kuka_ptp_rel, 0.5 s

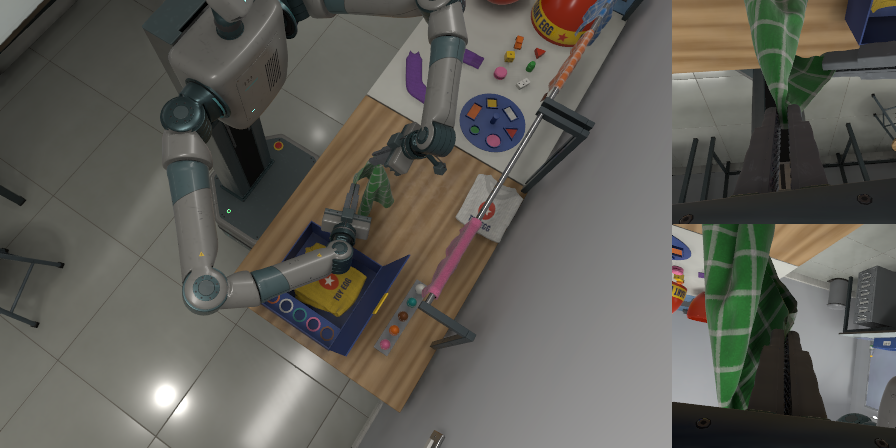R joints 88 51 -104 107 -26 51 -90, 488 -78 292, -32 85 -42, -93 -36 0, 2. L joints 115 12 -112 85 144 -88 67, 506 -5 394, -49 -5 -87, 10 -99 0, 9. Torso joints 778. Base. Camera 709 -545 1586, -15 26 -95, 84 55 1

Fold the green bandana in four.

R: PTP_REL {A1 11.24, A2 2.00, A3 -5.10, A4 5.87, A5 -7.84, A6 -2.47, A7 13.35}
R: GRIP(2.4)
L: PTP_REL {A1 0.35, A2 3.99, A3 2.30, A4 3.70, A5 0.10, A6 4.10, A7 12.11}
L: GRIP(4.3)
